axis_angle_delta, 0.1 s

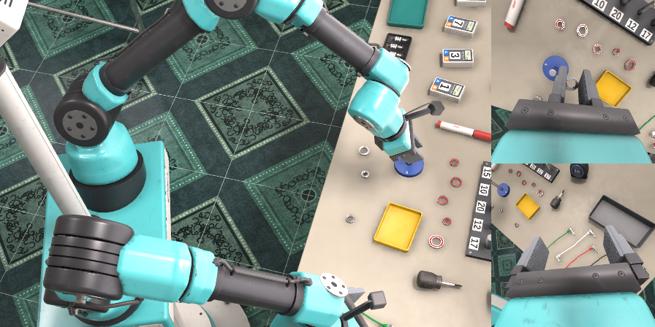R 554 -383 232, 67 30 -68, 38 -92 -4, 94. L 726 44 112, 48 -5 -88, -12 -99 -1, 23. Camera 445 -921 1546, -5 57 -82, 99 -8 -12

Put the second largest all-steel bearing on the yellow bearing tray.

right position: 0.0 0.0 0.0
left position: -1.6 -5.1 -0.8; rotation: 0.00 0.00 -1.00 4.5; gripper: 1.3
